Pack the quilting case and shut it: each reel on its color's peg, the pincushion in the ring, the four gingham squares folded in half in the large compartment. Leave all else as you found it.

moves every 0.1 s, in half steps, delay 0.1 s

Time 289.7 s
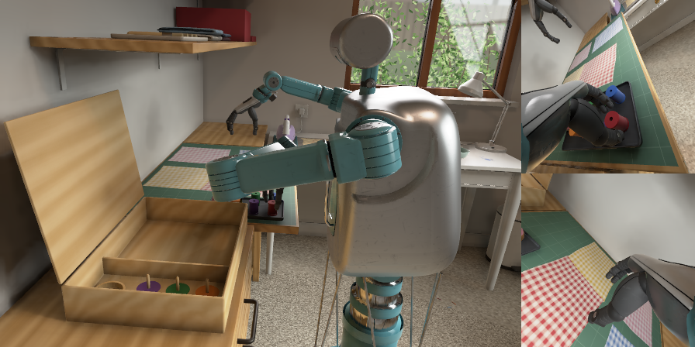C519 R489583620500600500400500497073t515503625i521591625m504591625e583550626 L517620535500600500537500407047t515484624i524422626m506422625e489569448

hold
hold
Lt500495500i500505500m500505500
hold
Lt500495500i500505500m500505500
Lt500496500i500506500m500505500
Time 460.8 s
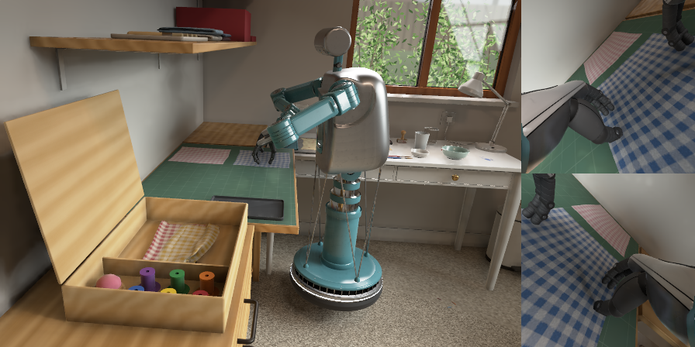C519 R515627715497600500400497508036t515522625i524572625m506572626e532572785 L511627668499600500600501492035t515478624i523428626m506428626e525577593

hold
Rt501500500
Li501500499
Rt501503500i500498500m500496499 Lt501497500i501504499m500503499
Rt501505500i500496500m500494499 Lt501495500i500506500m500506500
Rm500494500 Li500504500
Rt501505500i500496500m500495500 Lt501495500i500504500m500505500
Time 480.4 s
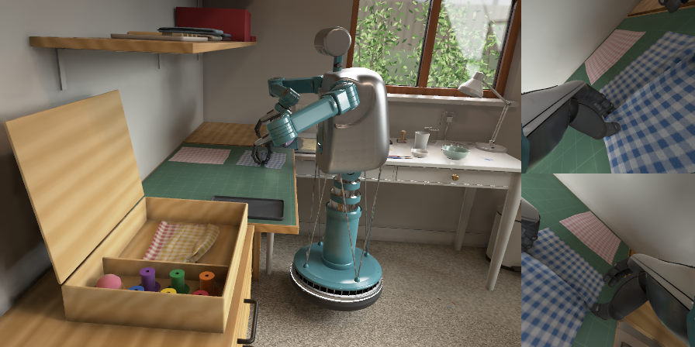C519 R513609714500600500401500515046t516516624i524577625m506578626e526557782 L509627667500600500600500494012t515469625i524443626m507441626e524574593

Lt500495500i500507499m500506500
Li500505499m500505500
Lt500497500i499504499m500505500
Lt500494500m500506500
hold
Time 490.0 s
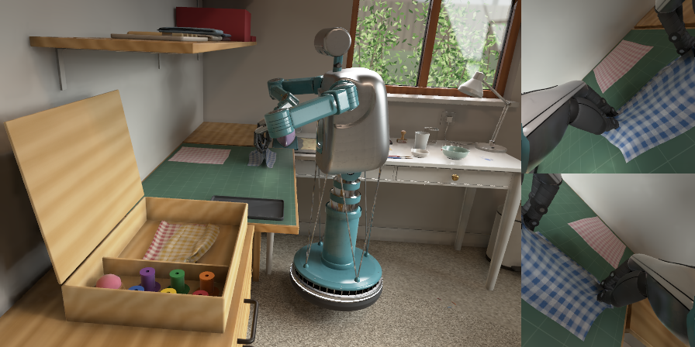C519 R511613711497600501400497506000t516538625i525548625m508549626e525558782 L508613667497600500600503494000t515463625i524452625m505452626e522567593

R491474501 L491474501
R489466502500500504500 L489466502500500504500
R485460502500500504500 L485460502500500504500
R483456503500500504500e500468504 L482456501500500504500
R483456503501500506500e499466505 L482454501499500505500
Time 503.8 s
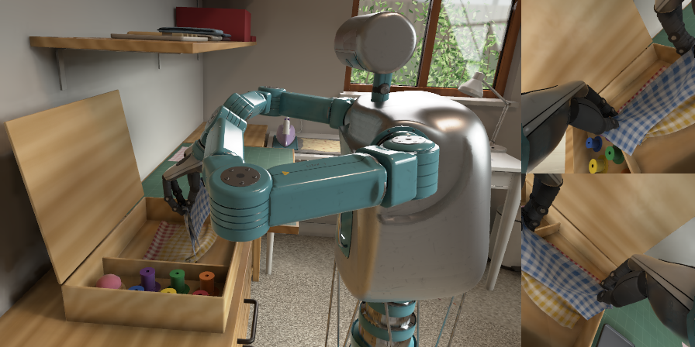C519 R465591498503600500400503506000t516538625i525548625m508549626e513545567 L462591454503600500600497494000t515463625i524452625m505452626e498555381

R496512500499500498500 L497512499
R494520501 L495520499501500497500
R493524500 L490524499e501502497
R488528500501500497500 L487528501e500506500
R484530500 L484530500
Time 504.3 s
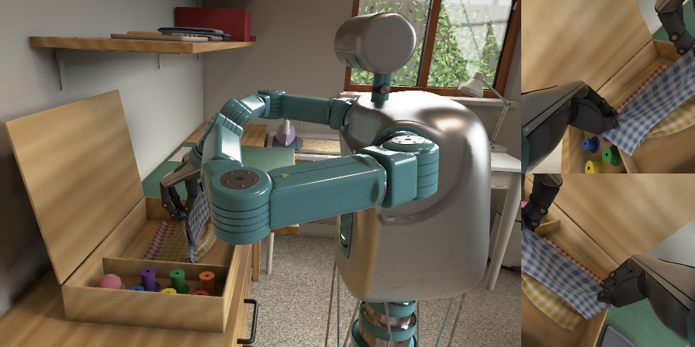C519 R463595498504600500400504506000t516538625i525548625m508549626e512547567 L461596454504600500600496494000t515463625i524452625m505452626e498556381

R479530501500500500500 L480530502
R478528502 L478528502
R478526502 L477528500
R475526501 L477528500
R473526502 L475526501
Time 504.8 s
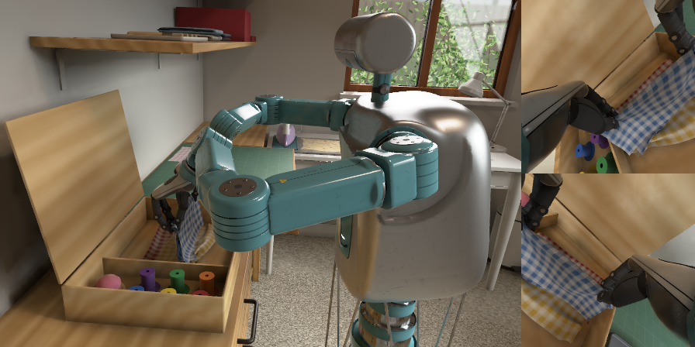C519 R458603499505600500400505506000t516538625i525548625m508549626e511551565 L455603454505600500600495494000t515463625i524452625m505452626e498560382

R475528501 L473526502
R475526501499500503500 L475526501
R475526501e497506490 L475526501
R476526503 L475526501
R476526503 L475526501
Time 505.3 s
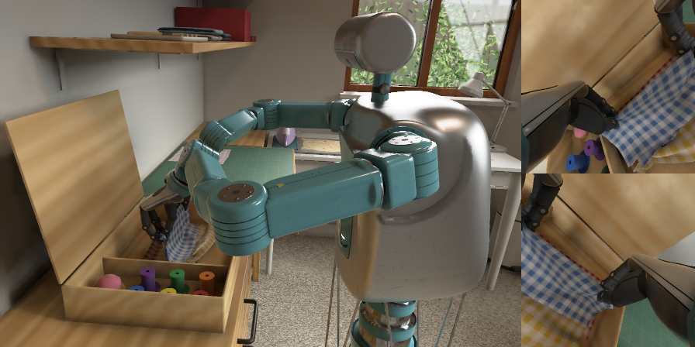C519 R451610499504600500400504506000t516538625i525548625m508549626e510554562 L448610455505600500600495494000t515463625i524452625m505452626e498563385

R475526501 L476526503501500502500
R475526501501500502500 L476526503499500503500
R476526503500500504500 L475526501500500504500
R478526502 L477526500
R479522501500500504500 L481524499500500504500
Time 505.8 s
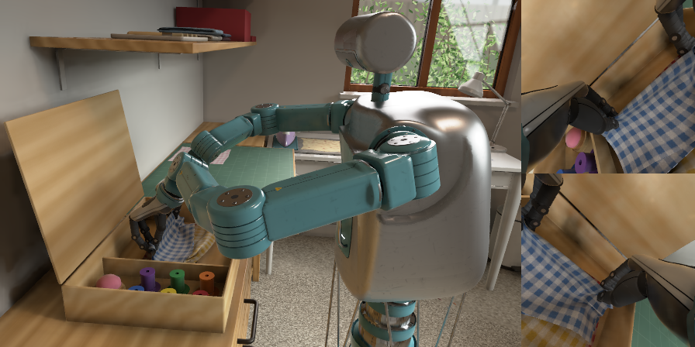C519 R444618500503600500400503506000t516538625i525548625m508549626e509558559 L441618455503600500600497495000t515463625i524452625m505452626e498566388

R484520500500500504500 L484518500
R489514502 L488512500500500504500
R493508500499500503500 L493508500
hold
L500502500
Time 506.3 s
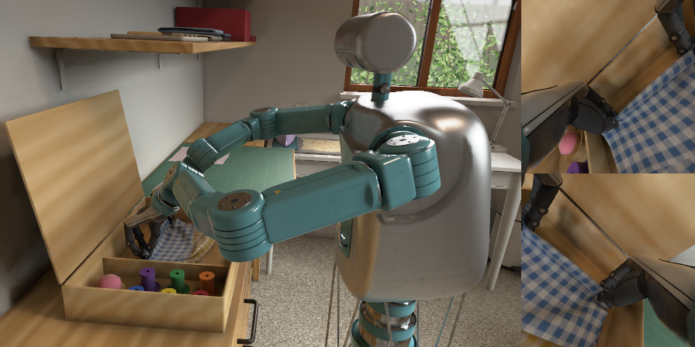C519 R440621500500600500400500506000t516538625i525548625m508549626e509561557 L438621455500600500600500494000t515463625i524452625m505452626e498568390

hold
hold
R498500501
hold
R500500500
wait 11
R498500501499498498500 L501500502499498498500
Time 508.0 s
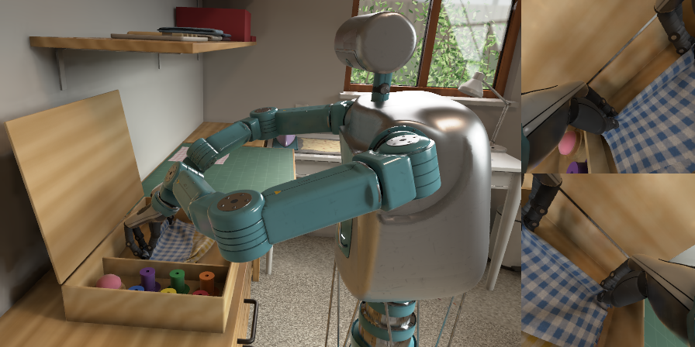C519 R440621500500600500400500506000t516538625i525548625m508549626e509561557 L438622455500600500600500494000t515463625i524452625m505452626e498568390

R498500501501496497500 L503500501
R497500502501496497500 L503500501501496497500
R497500499 L504500500501496497500
R497500499499496498500 L504500500501496497500
R497500499 L503500501499496498500
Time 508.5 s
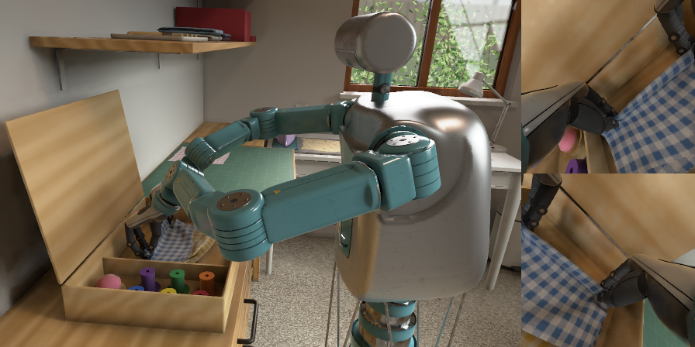C519 R440622500502600500400502503000t516538625i525548625m508549626e509561556 L439622455502600500600498497000t515463625i524452625m505452626e498568390

R496500500499496498500 L503502501499496498500
R496500500501496497500 L504502500499496498500
R498500501501496497500 L504500500501496497500e497494499
R498500501500496500500 L503500501502496499500
R497500502500496500500 L503500501500496500500
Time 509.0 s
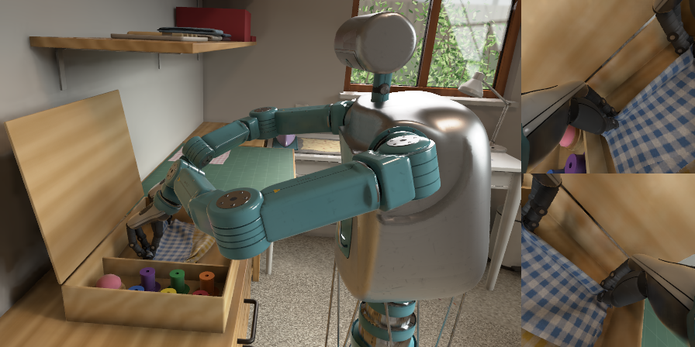C519 R439622500504600500400504499000t516538625i525548625m508549626e508561556 L440622456504600500600496501000t515463625i524452625m505452626e498568391

R497500499499496498500 L504500500499496498500
R497500499501496497500
L502500499501498497500
R498500501499498498500
L501500502500498500500
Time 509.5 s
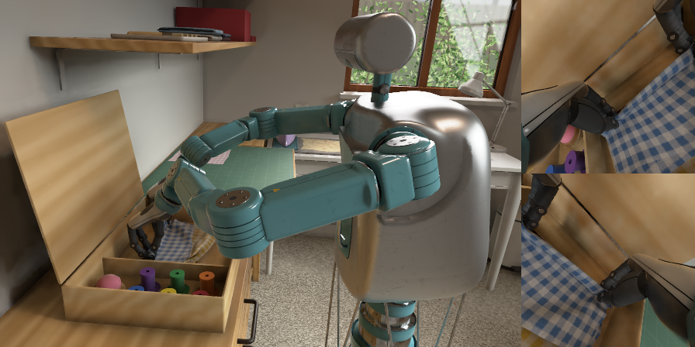C519 R439622500505600500400505496000t516538625i525548625m508549626e508560556 L441622456505600500600495504000t515463625i524452625m505452626e498568391

R500500500500500500500
hold
hold
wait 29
Rt500511495i498499499m498498497 Lt501489496i499501499m501500498
Rt500494499i500513502m500515500 Lt500506499i502485502m502484500
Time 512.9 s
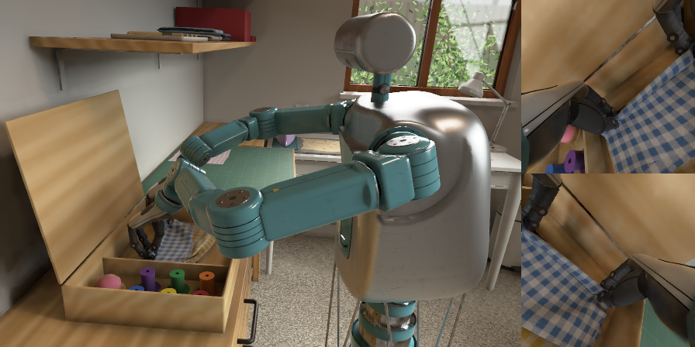C519 R438622500505600500400505496000t516538625i525548625m508549626e508561556 L441622456505600500600495504000t515462625i524452625m505452626e498568392

Rt499480499i500526501m499525499 Lt500520499i501476501m501477500
Rt500476500 Lt500524500i502473500m500473500
Ri499517499m499517499 Lt500518500i499482499
Rt500492500i499509499 Lm500491500
Rt500498500m500504500 Lt500502500
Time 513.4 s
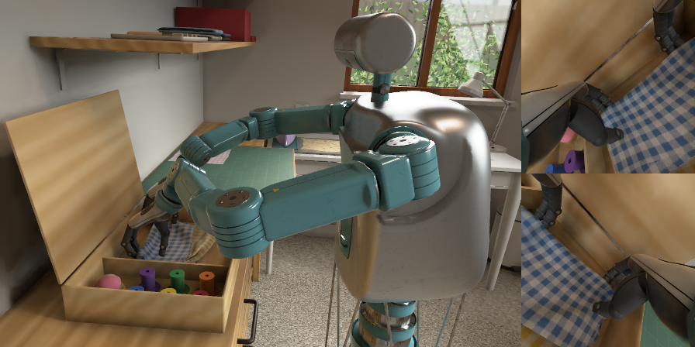C519 R438622500505600500400505496043t515517624i525575626m506575625e508561556 L441622456505600500600495504045t515483624i525424626m506423625e498568392

hold
hold
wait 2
R498492501499500503500 L499492498
R498480501500500504500 L497480499500500504500
R501466502501502509500e502480511 L497468499501502509500
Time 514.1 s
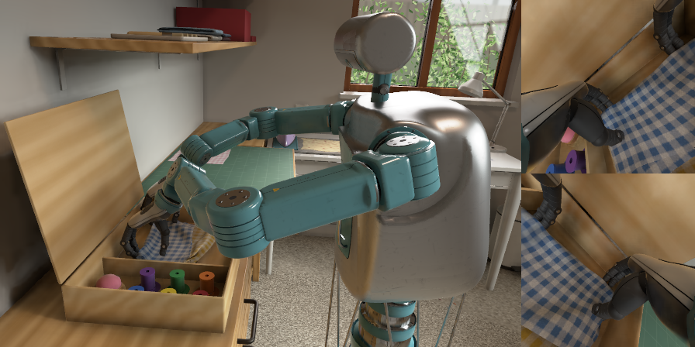C519 R438620500504600500400504496047t515516624i524578626m506578625e508560556 L440621456505600500600495504047t515484624i524423625m506422626e498568391

R505458501500504512500e503476517 L499460498500504512500
R513452502499504514500 L503452498498504513500
R522450501499506514500 L511448496499506514500
R532450500501508513500 L520448495499508514500
R540454497500508512500 L531452493499508514500e507478468
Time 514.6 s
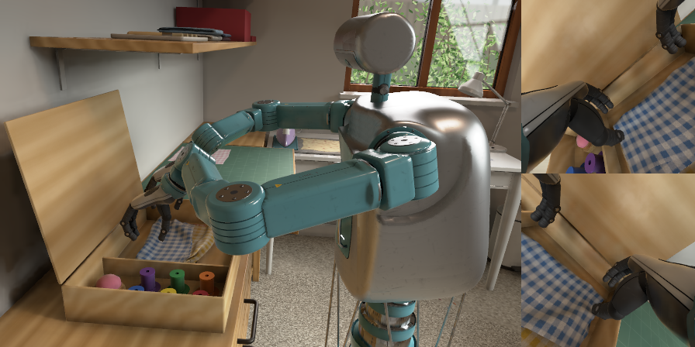C519 R441608501492600500400492500047t515516624i524578626m506578625e510555561 L441608455492600500600508500047t515484624i524423625m506422626e498564387

R546458499500508512500 L536454495501508513500
R548462499500506512500 L540460493500506512500
R551468500502504511500 L545468494499504510500
R555474498501502509500e509486516 L551474496501502509500
R557478499500502507500e508486514 L554480496500502507500
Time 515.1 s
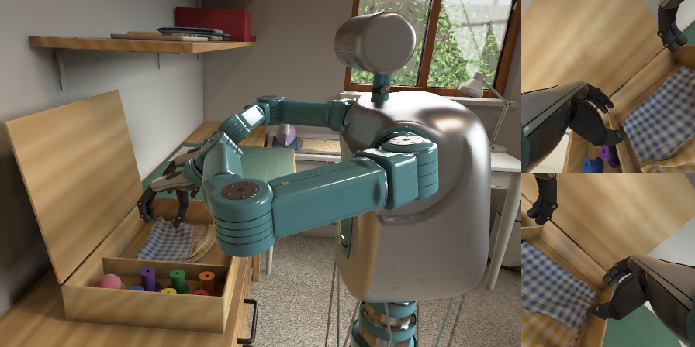C519 R454598500480598501402480505047t515516624i524578626m506578625e513552567 L452598453481598501598520495047t515484624i524423625m506422626e500560380

R559482498501500506500 L555482495500500507500
R550486498501500506500 L549486497499500505500
R541486499500500504500 L538488498500500504500
R530490499 L527492498
R518494499501500502500 L518494499
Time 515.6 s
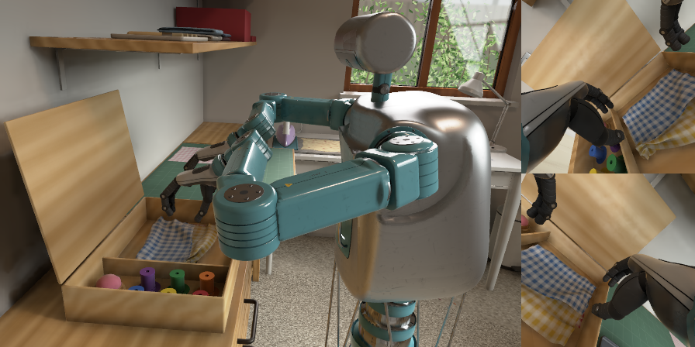C519 R467593499474597501404474506047t515516624i524578626m506578625e515550570 L464593452474597502596526494047t515484624i524423625m506422626e501560377

L509498499500500500500
hold
hold
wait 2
B500497500
R501500502 B500492500
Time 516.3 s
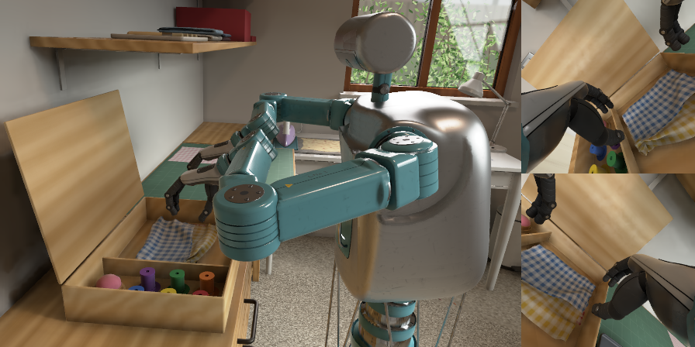C519 R468593499474597502404474506047t515516624i524578626m506578625e515550570 L466593452474597502596526494047t515484624i524423625m506422626e501560376

B500487500
B500482500
R500500500 B500476500
B500471501
B500467501
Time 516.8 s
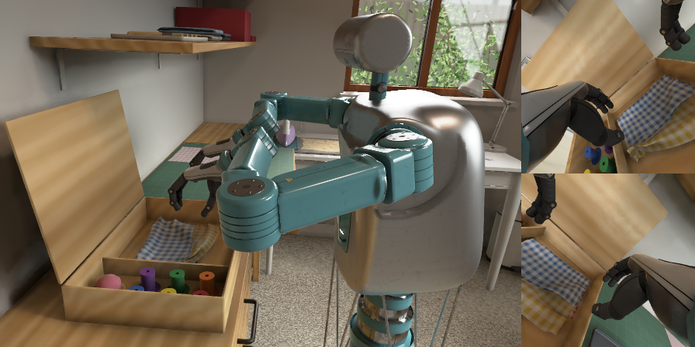C519 R469593508474597502404474506047t515516624i524578626m506578625e515550579 L466593460474597502596526494047t515484624i524423625m506422626e502560385

B500462500
B501458500
B501454501
B500450501
B500446500
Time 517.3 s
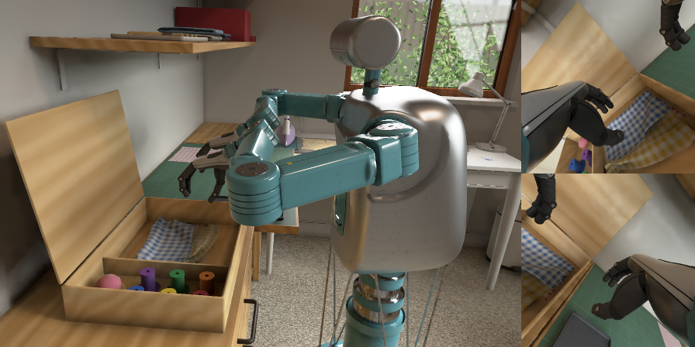C519 R470593529474597502404474505047t515516624i524578626m506578625e517550601 L468593482474597502596526495047t515484624i524423625m506422626e503560406

B500442500
B500439501
B501437501
B501435501
B500433501
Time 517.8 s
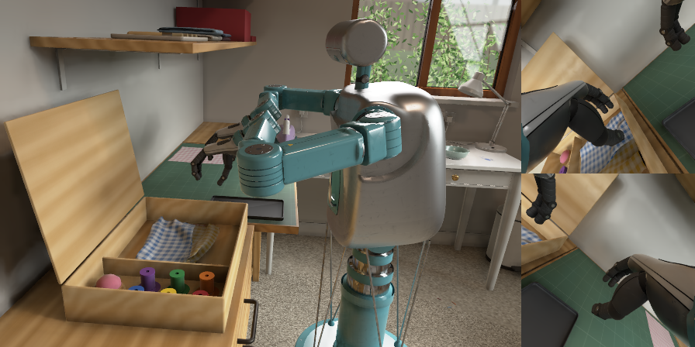C519 R473593562474597502404474505047t515516624i524578626m506578625e519550633 L470593515474597502596526495047t515484624i524423625m506422626e506560439

B500431501
B500430501
B501429501
B501428500
B500428500
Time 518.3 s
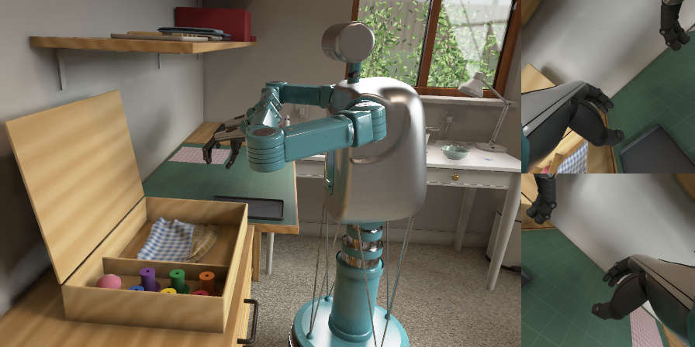C519 R475593601474597501404474505047t515516624i524578626m506578625e521550672 L473593553474597502596526495047t515484624i524423625m506422626e509560478

B500428501
B501429501
B501431501
B500432501
B500434501
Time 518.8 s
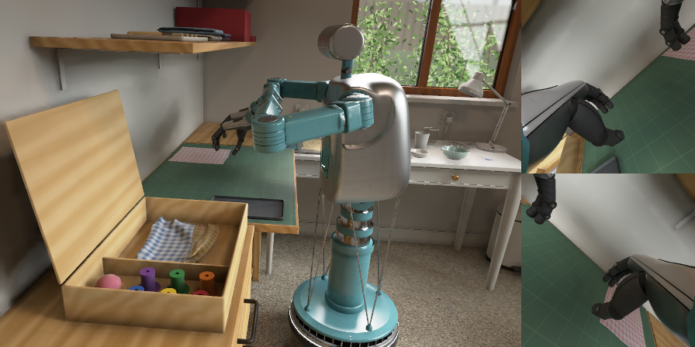C519 R477593641474597501404474505047t515516624i524578626m506578625e523550712 L475593593474597502597526495047t515484624i524423625m506422626e511560518

B500436501
B500438500
B501441500
B501445501
B500449501
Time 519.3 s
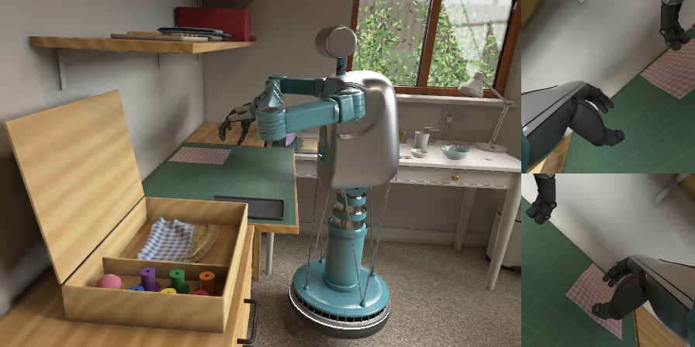C519 R480593676474597501404474504047t515516624i524578626m506578625e525550748 L477593629474597501597526496047t515484624i524423625m506422626e514560553

B500452501
B500456500
B500460500
B500465500
B500470501
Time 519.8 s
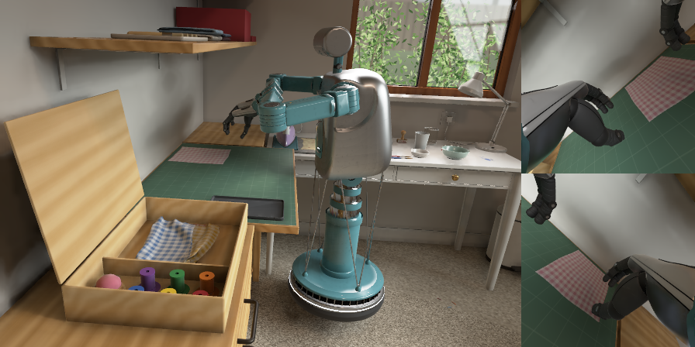C519 R481593702474597501404474504047t515516624i524578626m506578625e526550774 L479593655474597501597526496047t515484624i524423625m506422626e515560579

B501475501
B501480500
B500485500
B500490500
B500495500
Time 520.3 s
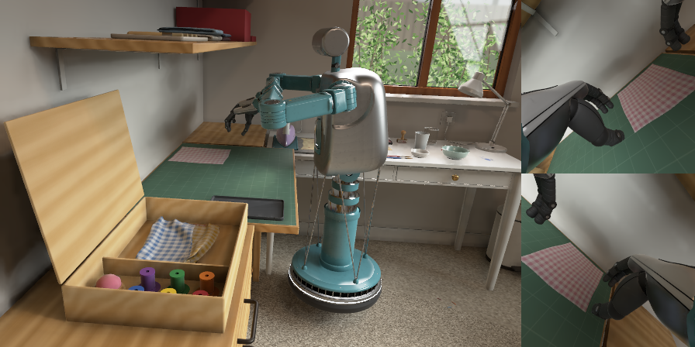C519 R481593715474597501404474504047t515516624i524578626m506578625e526550787 L479593668474597501597526496047t515484624i524423625m506422626e516560592

hold
hold
hold
hold
R491504501m500501500 L491504501i500499500
